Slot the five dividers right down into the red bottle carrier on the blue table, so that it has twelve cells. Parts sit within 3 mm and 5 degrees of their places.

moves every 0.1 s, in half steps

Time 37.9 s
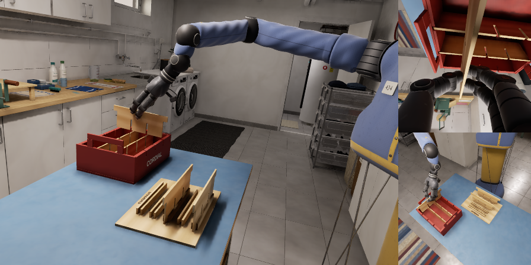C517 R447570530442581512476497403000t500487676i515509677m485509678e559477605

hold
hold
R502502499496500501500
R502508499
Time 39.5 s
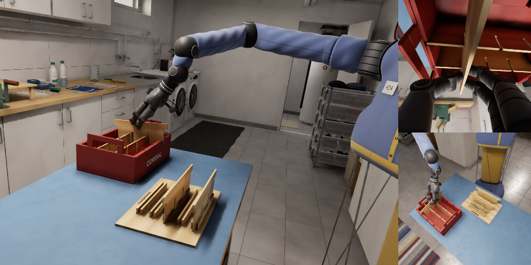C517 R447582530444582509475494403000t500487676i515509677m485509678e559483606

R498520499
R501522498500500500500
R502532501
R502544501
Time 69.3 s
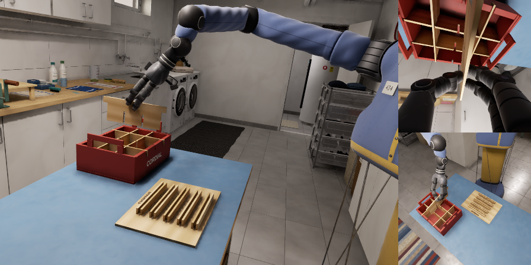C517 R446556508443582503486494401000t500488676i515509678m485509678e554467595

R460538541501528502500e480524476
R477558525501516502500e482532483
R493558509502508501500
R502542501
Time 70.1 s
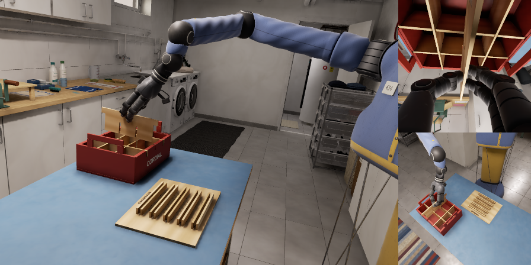C517 R441569514443582510475494403000t500488676i515509678m485509678e550473591

R504502495496500499500
R504508495494500498500
R503514497i500481491m500486494
R503516497
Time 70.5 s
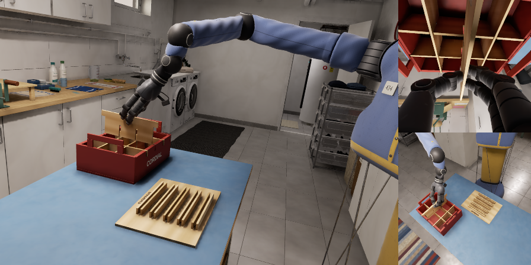C517 R442572513444582508475492404000t500488676i515509678m485509678e551475592

R503520497
R503522497
R502522499
R504520499
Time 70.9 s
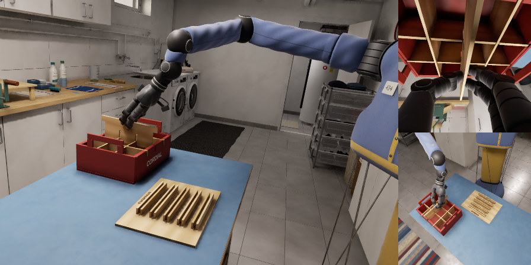C517 R441577513444582508475492404000t500488676i515509678m485509678e550478592

R507512498
R507506496
R505506495
R503510497499500498500
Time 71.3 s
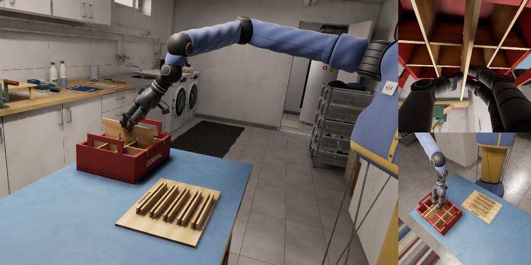C517 R442580513444582508475492404000t500488676i515509678m485509678e550480592

R501514498499500496500e494508492
R500516500500500494500
R500520500499500496500
R502524499
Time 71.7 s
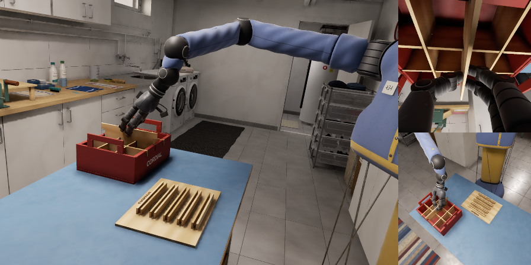C517 R441584513447584507474492404000t500488676i515509678m485509678e549481591

R502526499
R502526499
R502528499
R502526499
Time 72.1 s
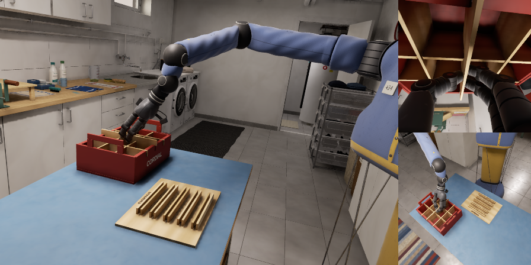C517 R441591513447584507474492404000t500488676i515509678m485509678e548485590

R502522499
R502516499e495510495
R502512499
R503506497
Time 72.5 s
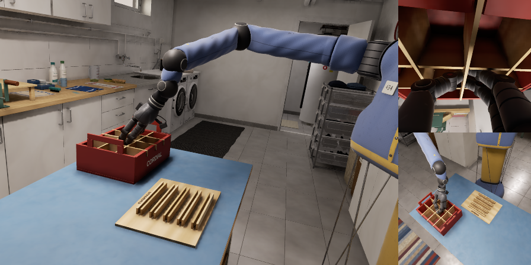C517 R441595513446584507474492404000t500488676i515509678m485509678e548486590

R502504499
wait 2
R502500499t500515493i500486493m500489495
Rt500505498i500495498m500496499
R504498499t500499500i500501500m500501500
Rt500498500i500502500m500502500
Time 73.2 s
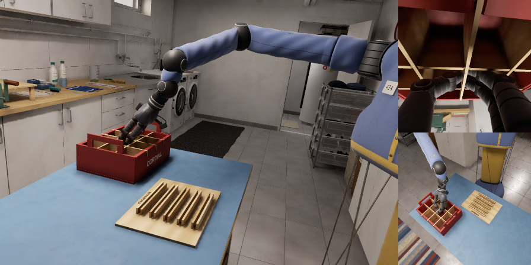C517 R441595513446584507474492404000t500487676i515509678m485510678e548487590

R502498499t500497500i500503500m500503500
R503494497t500496500i500504500m500504500
R503484497t500488500i500515500m500513500
R503468497t500481500i500518499m500520500
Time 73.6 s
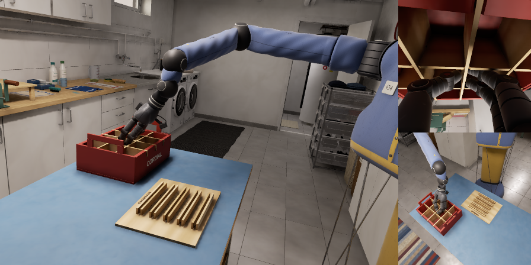C517 R441594513447584507474492404013t500480677i515515678m485516678e548486590

R502440499t500483500i500525499m500520500
R502416499i500515500e507462504
R507402498i500507501e509454505
R515400498e511452505
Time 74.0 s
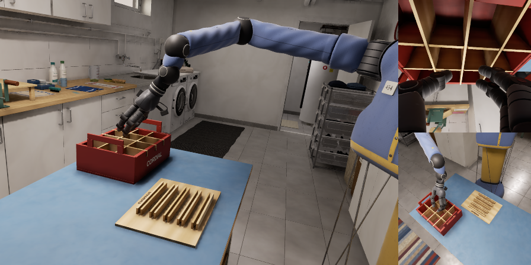C517 R442579513446584507475492404049t500464677i515537678m485535678e550479591

R532406498t500499500
R549414501i500499500
R564428501
R566440502e522472525
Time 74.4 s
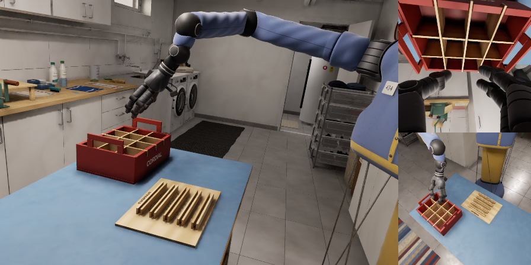C517 R451562514446584507475492404050t500463677i515536678m485535678e555470596

R554458500e518474517
R535472499e511486511
R519488499
hold
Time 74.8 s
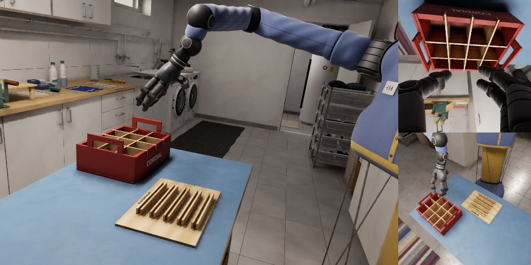C517 R459556514446584507475492404050t500463677i515536678m485535678e558466599

hold
hold
hold
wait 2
R505494497
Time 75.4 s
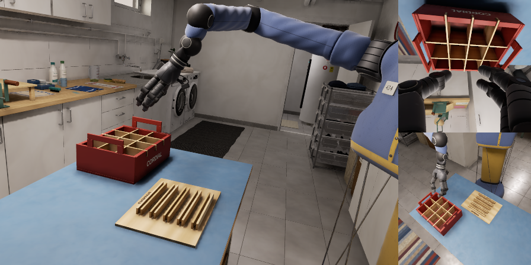C517 R459556514447584507474492404050t500463677i515536678m485535678e558466599

hold
hold
hold
hold
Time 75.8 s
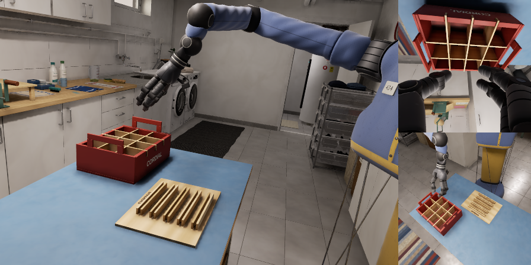C517 R459556514447584507474492404050t500463677i515536678m485535678e558466599

hold
hold
hold
hold
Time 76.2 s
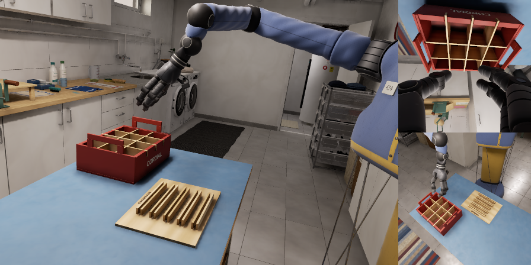C517 R459556514447584507474492404050t500463677i515536678m485535678e558466599

hold
hold
hold
hold
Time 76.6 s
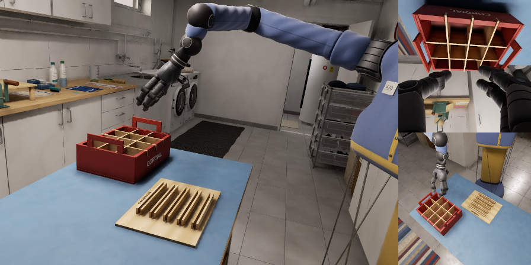C517 R459556514447584507474492404050t500463677i515536678m485535678e558466599

done
